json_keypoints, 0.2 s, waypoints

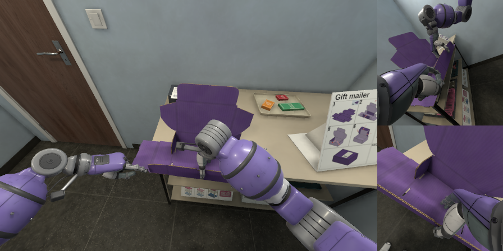R 410 -18 859, -36 2 -93, 93 -5 -36, 67, tips 12 21 124, 21 105 125, 3 101 128, -12 107 122. L 371 243 853, 13 -25 -96, -43 86 -28, 0, tips 33 -78 94, 29 -110 121, 5 -40 64, -10 -38 59. Base. Camera 147 7 1358, 70 6 -71, 9 -100 0
{"right": {"points": [453.5, -20.8, 970.9, 369.6, -16.2, 874.9, 450.5, -20.4, 843.3], "thumb": [12.1, 21.1, 124.0], "index": [21.0, 104.9, 124.5], "middle": [2.5, 101.2, 127.9], "ring": [-12.2, 106.9, 121.7]}, "left": {"points": [355.6, 273.0, 968.4, 366.4, 251.8, 850.4, 375.0, 234.7, 855.9], "thumb": [32.7, -77.8, 94.2], "index": [28.9, -109.8, 121.4], "middle": [5.4, -40.3, 63.8], "ring": [-10.0, -37.9, 59.1]}, "base": [0.0, 0.0, 0.000]}

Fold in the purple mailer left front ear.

{"right": {"points": [454.2, -21.6, 959.5, 366.4, -17.0, 867.2, 445.1, -21.1, 832.4], "thumb": [12.7, 22.9, 123.9], "index": [21.8, 105.9, 124.7], "middle": [2.3, 102.9, 128.9], "ring": [-12.1, 106.1, 121.7]}, "left": {"points": [365.6, 253.8, 965.4, 376.1, 232.6, 847.4, 384.7, 215.4, 852.9], "thumb": [32.8, -77.7, 94.1], "index": [29.0, -110.0, 121.3], "middle": [5.3, -40.3, 63.7], "ring": [-9.9, -37.6, 58.8]}, "base": [-0.1, 0.0, 0.000]}
